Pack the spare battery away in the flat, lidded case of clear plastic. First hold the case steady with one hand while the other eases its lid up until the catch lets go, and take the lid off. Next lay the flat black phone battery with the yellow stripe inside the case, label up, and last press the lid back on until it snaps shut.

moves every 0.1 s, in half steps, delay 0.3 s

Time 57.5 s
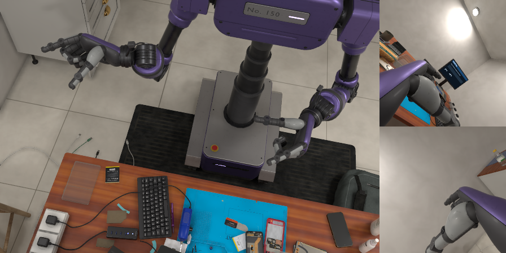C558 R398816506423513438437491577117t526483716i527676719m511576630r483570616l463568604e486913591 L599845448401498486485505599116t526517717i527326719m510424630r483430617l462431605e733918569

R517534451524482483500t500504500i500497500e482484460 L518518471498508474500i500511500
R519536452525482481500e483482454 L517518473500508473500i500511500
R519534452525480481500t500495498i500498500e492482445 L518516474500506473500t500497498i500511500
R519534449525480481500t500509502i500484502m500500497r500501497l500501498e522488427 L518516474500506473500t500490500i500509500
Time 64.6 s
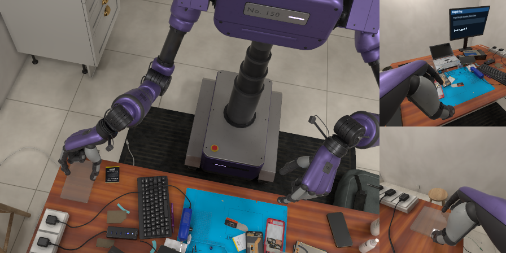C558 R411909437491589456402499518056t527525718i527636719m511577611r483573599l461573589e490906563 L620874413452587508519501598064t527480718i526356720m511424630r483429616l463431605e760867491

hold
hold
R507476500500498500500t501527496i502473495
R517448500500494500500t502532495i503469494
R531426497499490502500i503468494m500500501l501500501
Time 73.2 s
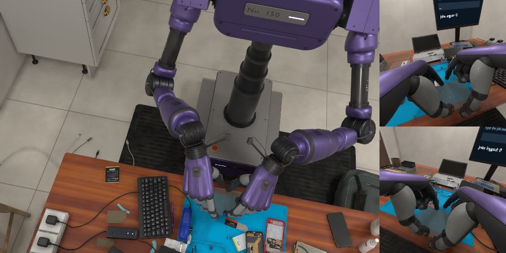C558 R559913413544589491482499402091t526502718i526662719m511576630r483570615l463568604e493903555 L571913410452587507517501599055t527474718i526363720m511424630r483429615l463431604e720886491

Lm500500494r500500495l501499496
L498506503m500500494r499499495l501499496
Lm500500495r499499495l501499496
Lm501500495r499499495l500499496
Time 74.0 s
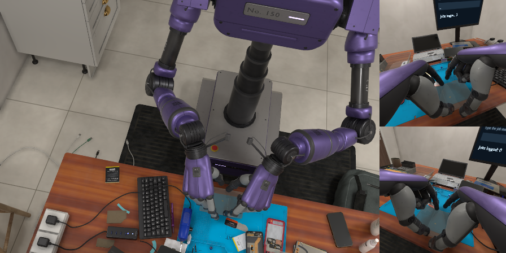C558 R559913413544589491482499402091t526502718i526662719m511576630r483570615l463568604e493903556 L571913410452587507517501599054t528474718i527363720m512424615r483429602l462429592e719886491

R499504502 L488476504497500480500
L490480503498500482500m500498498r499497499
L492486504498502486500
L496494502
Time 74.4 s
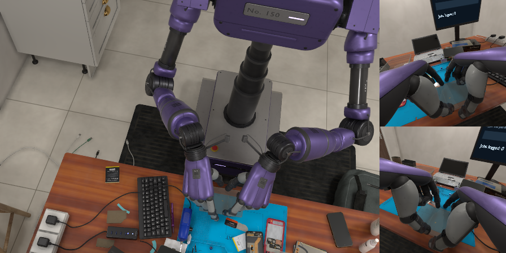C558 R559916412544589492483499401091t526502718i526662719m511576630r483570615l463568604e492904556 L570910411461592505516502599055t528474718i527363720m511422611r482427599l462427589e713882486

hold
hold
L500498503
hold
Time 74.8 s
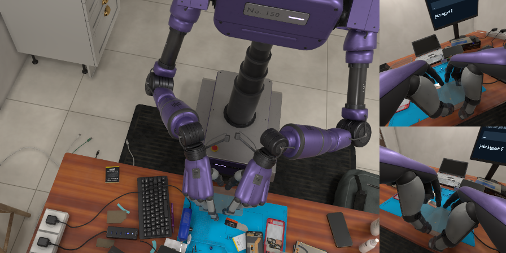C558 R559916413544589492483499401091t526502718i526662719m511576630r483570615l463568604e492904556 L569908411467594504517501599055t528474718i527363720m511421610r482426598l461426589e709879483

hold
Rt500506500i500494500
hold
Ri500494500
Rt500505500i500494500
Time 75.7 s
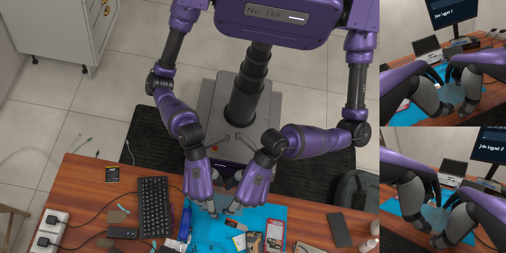C558 R559915413544589492483499401080t526508717i526653719m511576630r483570615l463568604e492904556 L569908411467594504517502598055t528474718i527363720m511421609r482426598l461426589e710879483

Rt501530499i502474499m500500495r500501496l500501496
Rt503548496i504458495m500499494r500500495l501501495
Rt503551494i504453493m500499494r500500495l502501495
Rt503552493i504451492m500500494r500500495l501501496
Rm500500494r500501495l501501496
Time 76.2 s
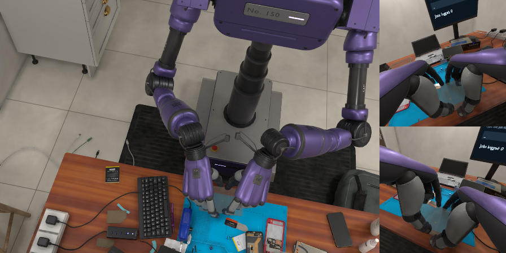C558 R559916413544589492483499401076t526510717i526648719m511576627r483571613l462569602e492904556 L569908411467594504517501598055t528474718i527363720m511421610r482426598l461426589e710879483

Rm500500495r500501495l500501496
Rm500500495r500501495l500501496
Rm500500495r499501495l500501496
Ri505450492m500500495r499501495l500501496
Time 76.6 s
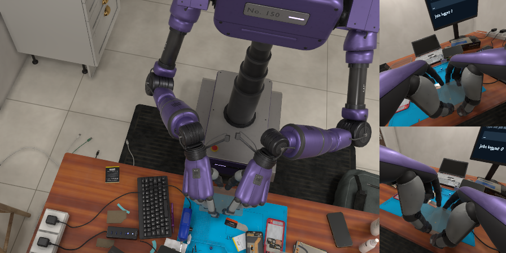C558 R560916413544589492483499401074t526512718i526648719m511576619r483571606l463570596e492904556 L569908411467594504517502598055t528473718i527363720m511421609r482426598l461426589e710879483

Rm500501496r499502496l500501497
hold
Rm500502498r500503498l500501498 L500500503
L499496502
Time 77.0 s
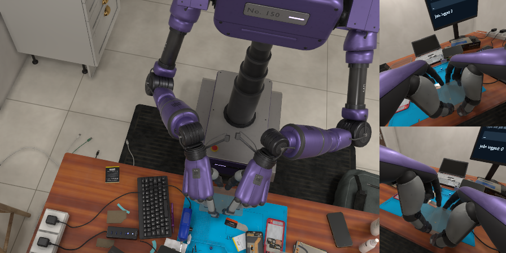C558 R559916413544589492483499401074t526512718i526648719m511576613r483572600l462572591e492904556 L569908411467594504517502598055t528473718i527363720m511421609r482426599l461426589e710879483

L498490503
L498486503
L498486503
L498486503
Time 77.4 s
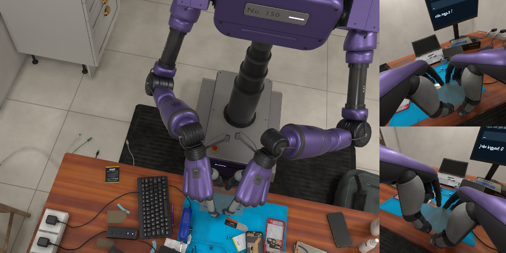C558 R559915413544589492483499401075t527512718i527648719m511578610r483574598l461573589e492904556 L569907411467594504517502598055t528473718i527363720m511421609r482426599l461426589e709879483

R502508501500500500500 L498484503e490484486
L498480503
L498480503
L498484503
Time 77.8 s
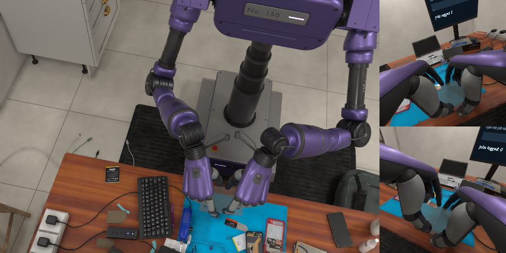C558 R559914412545589491483499401075t527511718i527648719m511578610r483574598l461573589e492904556 L569906411467594504517502599055t527473718i527363720m511421609r482426599l461426589e709878482

hold
hold
hold
L523494499
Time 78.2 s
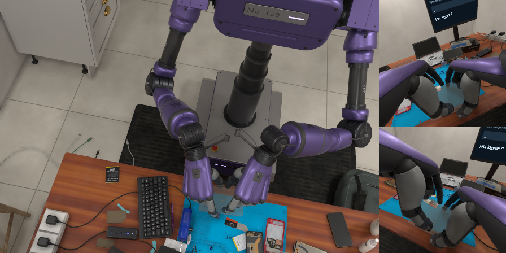C558 R560916412545589491483499401075t527512718i527648719m511578610r483574598l461573589e493904557 L568903411467594504517502598055t527474718i527363720m511421609r482426599l461426589e708876481

R500500503 L546488493
L570482488
L584480486
L586476485503500502500e570486501
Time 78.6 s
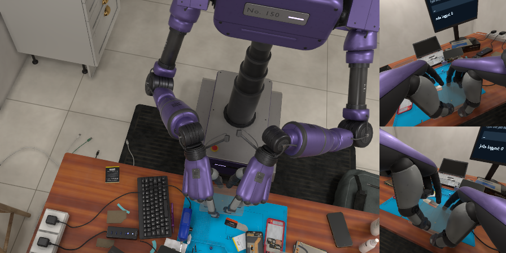C558 R559916413545589491483499401075t527512718i527648719m511578610r483574598l461573589e492904557 L573902410467594504517502598055t527474718i527363720m511421609r482426599l461426589e712876481

L586472485504500508500e574486506
L588466483504500512500
L586464485504502515500
R503498502501500508500 L570468488505502513500
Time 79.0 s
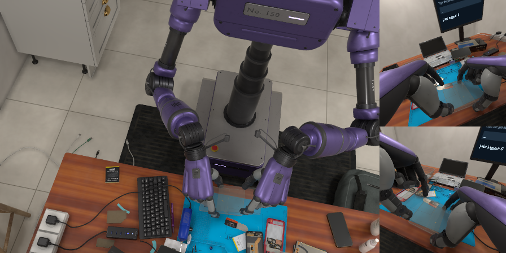C558 R560915413545589491483499401075t527512718i527648719m511578610r483574598l461573589e492904557 L590896407464593504517502599055t527474718i527363720m511421609r482426599l461426589e729875483

R507498500503500517500 L553476491505500511500
R508496499503502524500 L536486494504498508500
R507496500504500525500 L525490496
R507496500505498521500 L512494501502500501500
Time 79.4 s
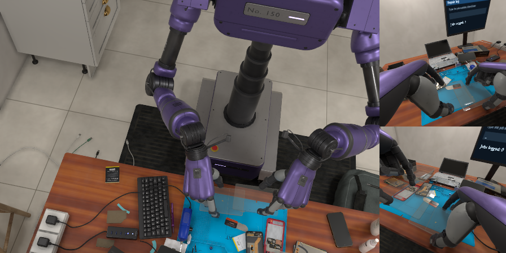C558 R560916413540592492483499401075t527512718i527648719m511578610r483574598l461573589e493903554 L605889405454589507518502598055t527474718i527363720m511421609r482426599l461426589e744874488

R504498501504498515500 L503498502500500500500
hold
hold
hold
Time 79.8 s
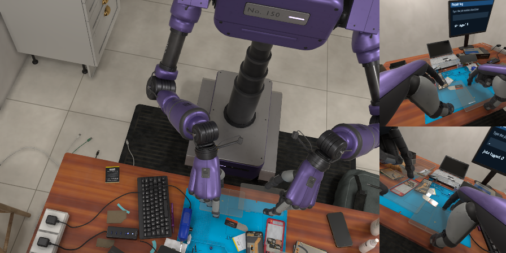C558 R560915412525597495483499402075t527512718i527648719m511578610r483574598l461573589e495899547 L608887404452587508517501598055t527474718i527363720m511421609r482426599l461426589e747874490

R500500500500500500500t502539497i502462496
R502500501t501513500i501487500
Rt500499500i500501500
Rt500498500i501502500
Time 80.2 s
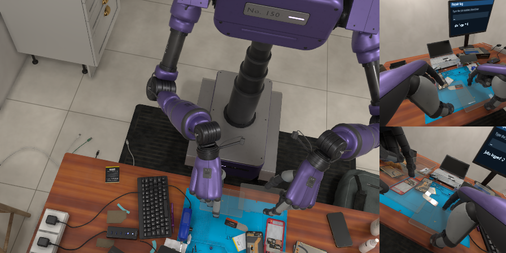C558 R560915412524597495483499401076t527511718i527648719m511578610r483574598l461573589e495899546 L608887404452587507517501599055t527474718i527363720m511421609r482426599l461426589e747874490

Rt500497500i500503500
Rt500497500i500503500
Rt500492500i500510500m500498509r500500505l501497506
Rt500495500i500508500m500497512r500498506l501498506
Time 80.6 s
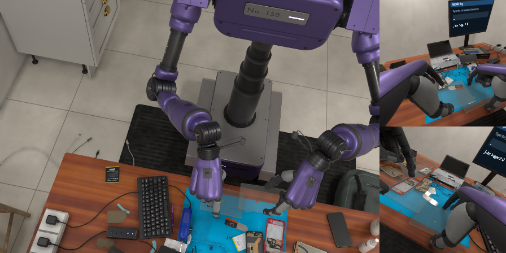C558 R560915413524597495483499401080t527508718i527651719m511578610r483574598l461573589e495899546 L608887404452587507517501599055t527474718i527363720m511421609r482426599l461426589e747874490

Rt500498500i500505500m500497513r500497512l501497511
Rt500502500m500500510r499499507
Rm500501507r499500506l500500505
Rm499501505r500500504l501500503
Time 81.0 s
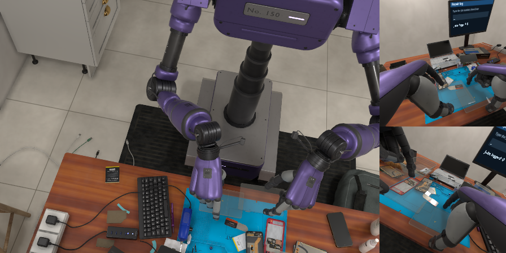C558 R560915412524597495483499401089t527503718i527660719m511575622r483572605l462570596e495899546 L608887404452587507517501599055t527474718i527363720m511421609r482426599l461426589e747874490

R499498502l501500503
R500490503r500499503
R500478503r500499502l501499502e497486480
R502460501r500499502e483472468
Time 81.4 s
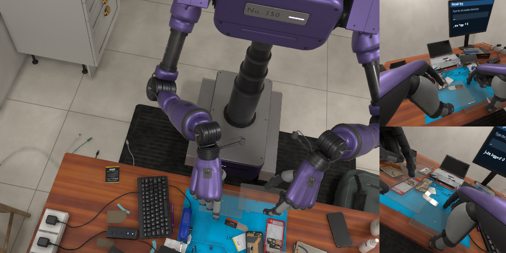C558 R560915412524597495483499401088t527504718i527660719m511576629r483572613l462569602e495899546 L608887404452587507517501599055t527474718i527363720m511421609r482426599l461426589e747874490

R500448500e485470462
R499462502
R500488503
hold
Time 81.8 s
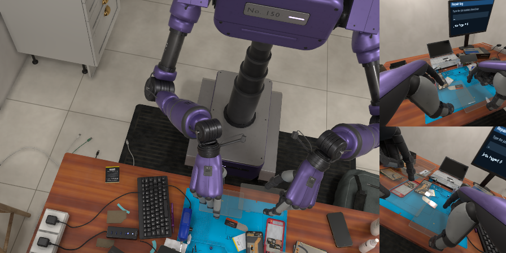C558 R560907412524597494482499402087t527504718i527660719m510576630r483571615l463568604e492895543 L608887404452587507517501599055t527474718i527363720m511421609r482426599l461426589e747874490

hold
R479486509498506499500t500504500i500495500
R456470521498514499500t500512500i500487500
R433456529500522497500t500512500i500487500
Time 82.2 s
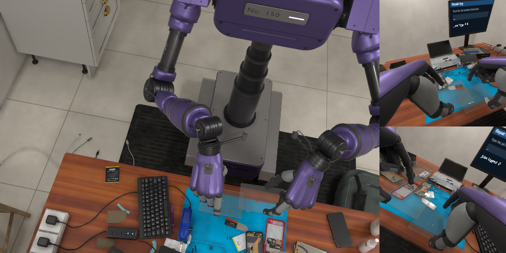C558 R560906412524597495483499401087t527504718i527660719m510576630r483571615l463568604e492895541 L608887404452587507517501599055t527474718i527363720m511421609r482426599l461426589e747874490

R419452531500524497500t500512500i500487500
R413456534501526498500t500510500i500487500
R409466536502528497500t500510500i500488500
R406476536504532498500t500510500i500489500e472494512
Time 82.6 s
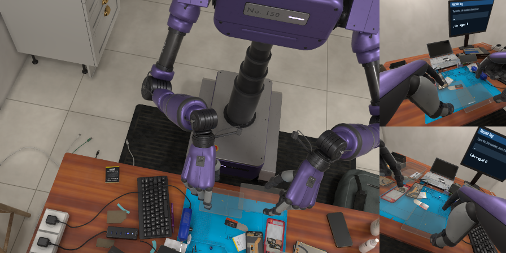C558 R547897417525596489468497405068t527517718i527645719m510576630r483571615l463568604e488896546 L608887404452587508517501599055t527474718i527363720m511421609r482426599l461426589e747874490

R403484537503534500500t500509500i500495500
R403494537503534502500t500498500i499500500
R402500539503532502500t500508499i500489499m501500498r500500498l500501498
R400504537503534502500t499502500i499498500m500501500r500500501l501500500
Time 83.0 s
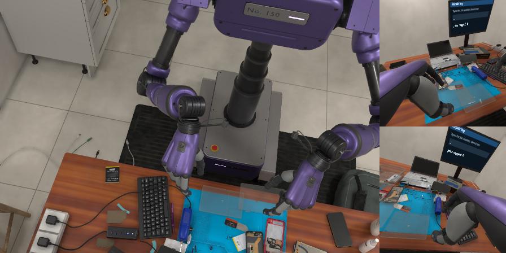C558 R527891424525595482446498416049t527529718i527632719m510576630r483571615l463568604e482897552 L608887404452587508517501599055t527474718i527363720m511421609r482426599l461426589e747874490

R400504537502534501500t500505500i500499500
R404504540502534501500l501500501e478498517
R402502539503534502500t500501500m500500501
R400502537503534502500
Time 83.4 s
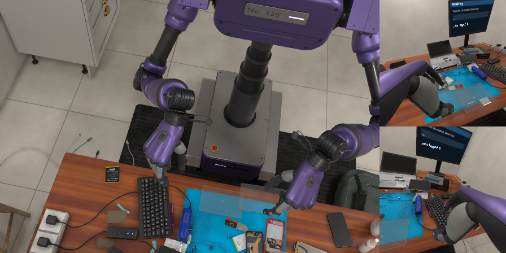C558 R505891431521595476427498432044t526532717i526629719m511576629r483571615l463568604e478899560 L608887404452587508517501599055t527474718i527363720m511421609r482426599l461426589e747874490

R403502537502534501500
R404504540502536501500e484496508
R404510540502536501500e483494510
R403516537502532504500e485496514
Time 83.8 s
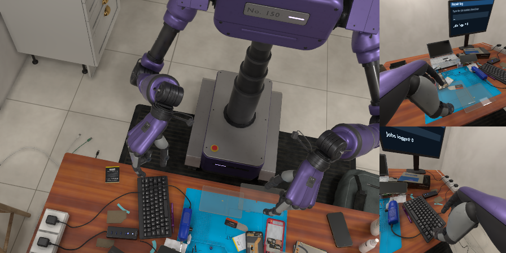C558 R483891439516594470412499452044t527534718i527630719m511576630r483571616l463569604e474900567 L608887404452587508517501599055t527474718i527363720m511421609r482426599l461426589e747874490

R406524536502530504500e485500521
R407534538500528503500e485502528
R410538537500524503500
R428536533500518503500
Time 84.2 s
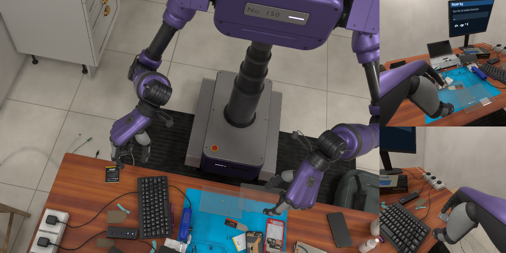C558 R462894446509594467403500474044t526534718i527630719m511576630r483571616l463569604e470901574 L608887404452587508517501599055t527474718i527363720m511421609r482426599l461426589e747874490

R446528525499516504500
R463520518499512504500
R475514512502510504500
R485506507
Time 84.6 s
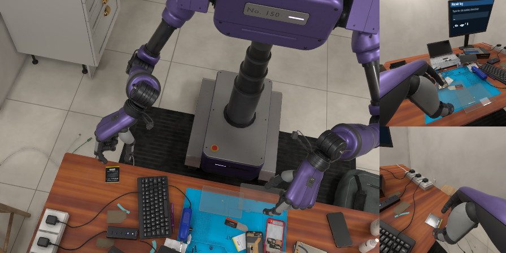C558 R446900452505594465401500487044t526534718i527630719m511576630r483571616l463569604e468903582 L608887404452587508517501599055t527474718i527363720m511421609r482426599l461426589e747874490

hold
R500500503
hold
R500504500
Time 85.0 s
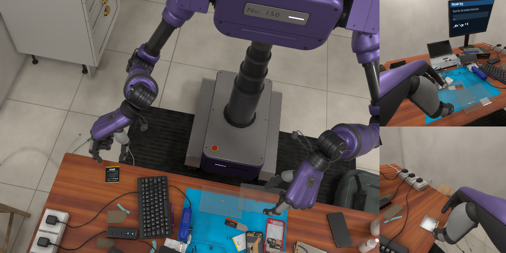C558 R442902453502594466400499491044t526534718i527630719m511576630r483571616l463569604e468903583 L608887404452588507517501599055t527474718i527363720m511421609r482426599l461426589e747874490

R500516486
R502528472499502502500e507498476
R503534465
R503536465
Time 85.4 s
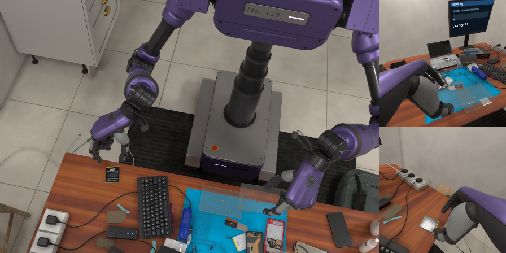C558 R442904452502594466400499491044t526534718i527630719m511576630r483571616l463569604e468903583 L608887404452587507517501599055t527474718i527363720m511421609r482426599l461426589e747874490

R502538472498502499500
R502540480
R502532490
R501520498
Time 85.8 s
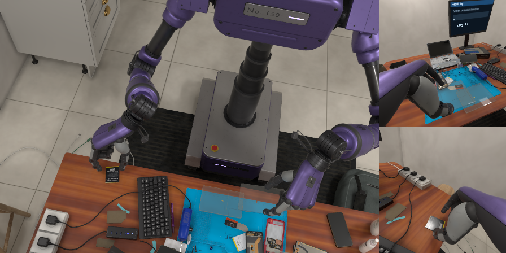C558 R442911444501594467400499493044t526534718i527630719m511576630r483571616l463569604e471903579 L608887404452587507517501599055t527474718i527363720m511421609r482426599l461426589e747874490

R502510504
R502508504
R500508503499500502500
hold
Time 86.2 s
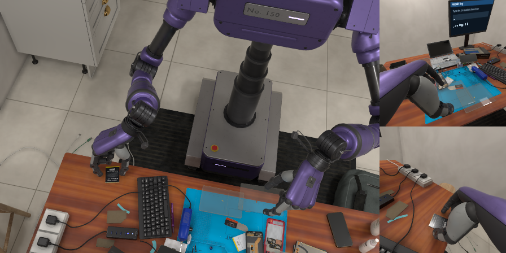C558 R443916443501594466400499493043t527534717i527630719m511576630r483571616l463569604e472904580 L608887404452587508517501599055t527474718i527363720m511421609r482426599l461426589e747874490

hold
hold
Rt499507500i500497500
Rt499508500i500496500
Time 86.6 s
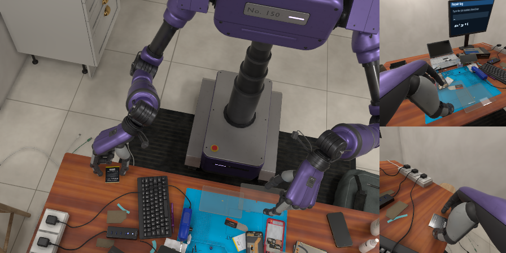C558 R443916443501594465400499493044t527534717i527630719m511576630r483571616l463569604e473905581 L608887404452587507517501599055t527474718i527363720m511421609r482426599l461426589e747874490

hold
Rt499508500i500496500
Rt499507500i500496500
Rt499507500i499496500
Rt498508500i499496500
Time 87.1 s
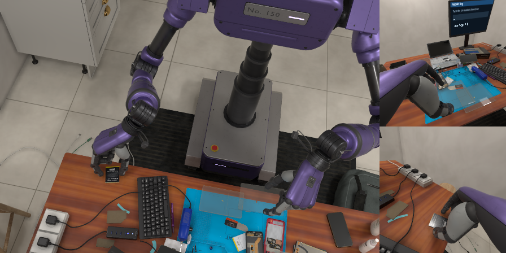C558 R443916443502594465400499493037t527538718i527627719m511576630r483571616l463569604e473905581 L608887404452587507517501599055t527474718i527363720m511421609r482426599l461426589e747874490

Rt498508500i499496500
Rt499508499i500495500
Rt499508499i500495500
Ri500495500
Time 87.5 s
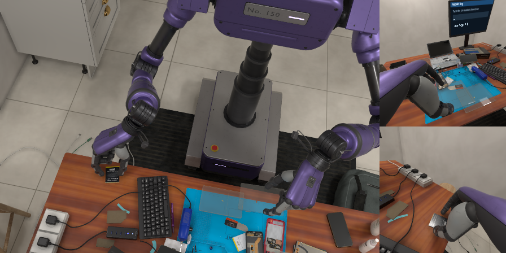C558 R443916443502594465400499493030t527544718i526623719m511576630r483571616l463569604e473905581 L608887404452587507517501599055t527474718i527363720m511421609r482426599l461426589e747874490

Ri500495500
Rt499504500i500495500
Rt499504500i500494500
Rt498505500i500494500
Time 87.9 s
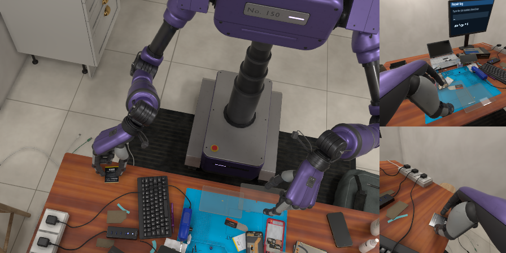C558 R443916443501594465400499493021t528550718i527618720m511576630r483571616l463569604e473905581 L608887404452587507517501599055t527474718i527363720m511421609r482426599l461426589e747874490

Rt499506500i501494500m499500500
Rt499507499i500498499
Rt499507499i500499499
Rt498507499i499499499m501500500
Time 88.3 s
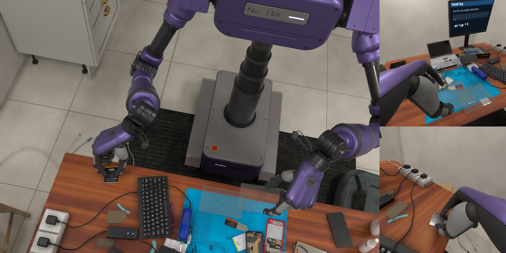C558 R443916443501594465400499493017t528552718i527613720m511576630r483571616l463569604e473905581 L608887404452587507517501599055t527474718i527363720m511421609r482426599l461426589e747874490

Rt498504499i499495499r500500499
Rt499510497i500489498m501500495r500500495l500500496
Rt500515495i502483496m500499494l501500495
Rt500517495i502482495m500499494r500500495l501501495
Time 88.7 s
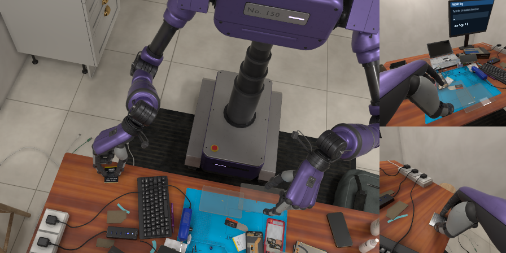C558 R443916443501594465400499493013t528555718i527613720m511576630r483571616l463569604e473905581 L608887404452587507517501599055t527474718i527363720m511421609r482426599l461426589e747874490

Rm500500494r500500495l501501496
Rm500500494r500501495l501501496
Rm500500495r500501495l501501496
Rm500500495r499501495l500501496
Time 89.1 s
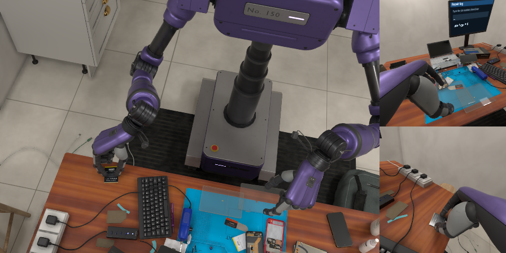C558 R443916443501594465400498493013t528555718i527612720m511576624r483570610l463569599e473905581 L608887404452587507517501599055t527474718i527363720m511421609r482426599l461426589e747874490

Rm500500495r499501495l500501496
Rm500500495r499501495l500501496
Rm500501495r500501496l500501496
Rr500502497l500501497
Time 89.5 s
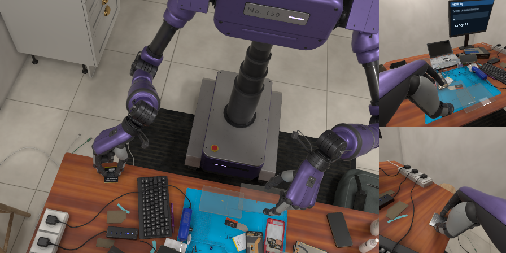C558 R443916443501594465400498493013t528555718i526612720m512576617r483571604l463571594e473905581 L608887404452587507517501599055t527474718i527363720m511421609r482426599l461426589e747874490

Rm499502497r500502498l500502498
hold
R502504501r499503499
R502484501e495490477
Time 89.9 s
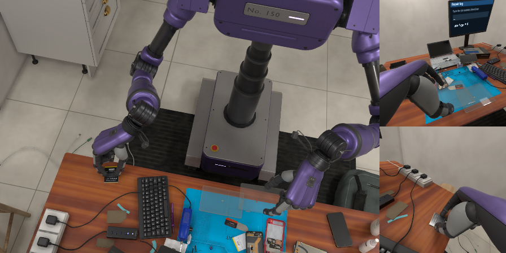C558 R443916443501594465400498493014t528555718i526612720m512578611r483573599l462573589e472905581 L608887404452587507517501599055t527474718i527363720m511421609r482426599l461426589e747874490

R504458501e490484466
R507428500t500516496i502485496e489478450
R513414499t501517495i503483495e491474440
R529422494503492500500
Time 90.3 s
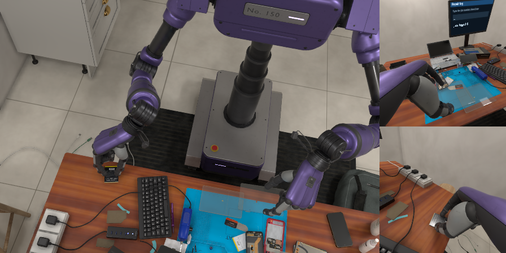C558 R443912443500594465400498493014t527555718i526612720m511578610r482575598l461574589e471903579 L608887404452588508517501599055t527474718i527363720m511421609r482426599l461426589e747874490

R551442487501482498500
R570470481501474498500
R582488477500470500500e505498482
R588500476500468500500e506500487
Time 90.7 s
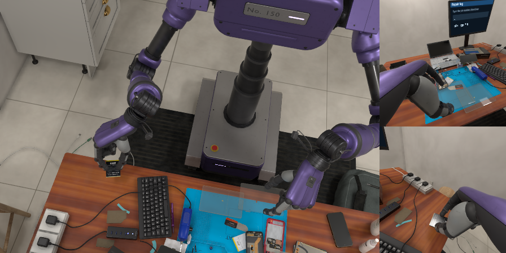C558 R449896441503594465401498487014t527555718i527612720m511578610r482575598l461574589e470900570 L608887404452588507517501599055t527474718i527363720m511421609r482426599l461426589e747874490

R588500476498466499500e511502488
R587498478500466497500e514502488
R588498476498466496500e513500485
R588498476498468496500e513500485
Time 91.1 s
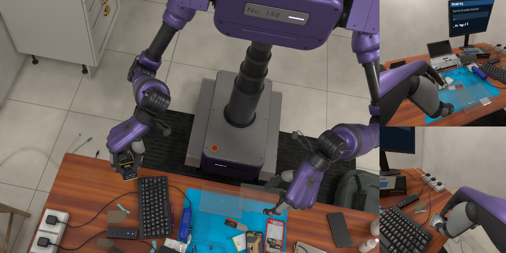C558 R468895436509594468406497465014t527555718i527612720m511578610r482575598l461574589e471900568 L608887404452587507517501599055t527474718i527363720m511421609r482426599l461426589e747874489

R589500477498468496500e514500483
R589500477497468498500e514500480
R589500477497466498500
R588500476498466496500
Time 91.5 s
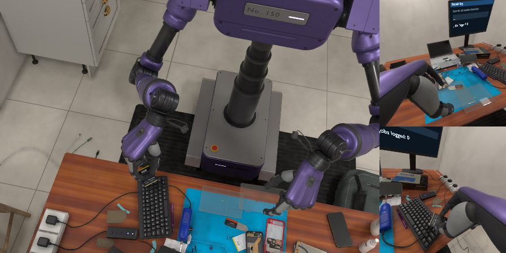C558 R487895431517594472417498444014t527555718i527612720m511578610r482575598l461574589e473899566 L608887404452588507517501599055t527474718i527363720m511421609r482426599l461426589e747874490

R589498475498468496500
R589498475498468496500
R589498477497468498500
R588498476497468498500e512490472
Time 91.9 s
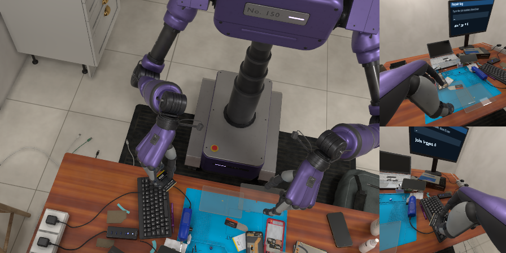C558 R507895426523594477433498426014t527554718i527612720m511578610r482575598l461574589e476899561 L608887404452587507517501599055t527474718i527363720m511421609r482426599l461426589e747874490

R589498477497468498500
R589498475496468495500
R591500476496468495500
R589502475497468498500
